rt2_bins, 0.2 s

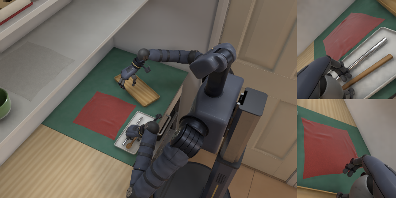R 565 -173 898, 0 0 -100, 64 76 0, 45, tips 15 17 124, 24 76 125, 6 77 125, -10 40 66, -21 38 60. L 378 93 819, 4 -1 -100, -99 10 -4, 22, tips 15 -28 124, 24 -65 125, 6 -65 126, -10 -40 66, -21 -39 60. Base. Camera -54 845 2105, 29 -60 -74, -89 -45 2

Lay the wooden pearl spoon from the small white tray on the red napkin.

0 128 128 128 128 128 128 138 128 128 128 128 128 128 128 128 128 128 128 128 128 128 128 128 128 128 128 128 128 217 128 124 128 128 131 128 128 132 127 128 128 128 128 128 128 128 128 128
